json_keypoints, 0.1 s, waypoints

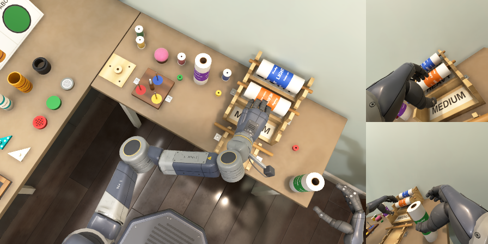R 539 -304 148, 31 90 -31, 93 -23 27, 78, tips 15 0 125, 22 93 125, 4 93 125, -12 94 122, -28 95 107. L 662 -13 127, 50 1 -87, -87 1 -50, 60, tips 15 -9 125, 21 -84 125, 4 -84 125, -12 -85 122, -27 -87 109. Base. Camera 316 65 1080, 22 12 -97, 50 -86 0
{"right": {"points": [500.9, -411.2, 185.3, 493.0, -292.3, 134.7, 584.2, -315.0, 161.1], "thumb": [15.2, 0.4, 124.6], "index": [21.6, 92.7, 125.5], "middle": [3.9, 93.4, 125.5], "ring": [-12.2, 94.1, 121.9], "little": [-27.7, 94.8, 107.1]}, "left": {"points": [602.4, -14.7, 231.4, 627.6, -13.1, 107.5, 696.8, -13.5, 147.2], "thumb": [14.9, -9.2, 124.5], "index": [20.8, -83.9, 125.2], "middle": [4.0, -84.1, 125.1], "ring": [-12.1, -84.7, 121.5], "little": [-27.3, -87.0, 109.1]}, "base": [0.0, 0.0, 0.000]}

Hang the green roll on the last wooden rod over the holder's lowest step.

{"right": {"points": [475.4, -420.9, 135.1, 486.7, -294.0, 112.1, 573.2, -336.5, 125.8], "thumb": [14.6, 0.6, 124.9], "index": [21.5, 92.9, 125.5], "middle": [4.0, 93.3, 125.3], "ring": [-12.2, 94.3, 121.8], "little": [-27.7, 94.3, 107.5]}, "left": {"points": [566.6, -5.7, 231.1, 571.1, -4.5, 104.6, 646.7, -4.9, 133.1], "thumb": [14.8, -8.9, 124.5], "index": [20.9, -84.6, 125.4], "middle": [3.9, -84.5, 125.2], "ring": [-13.0, -85.6, 121.5], "little": [-27.1, -86.3, 109.2]}, "base": [0.1, -0.2, 0.000]}
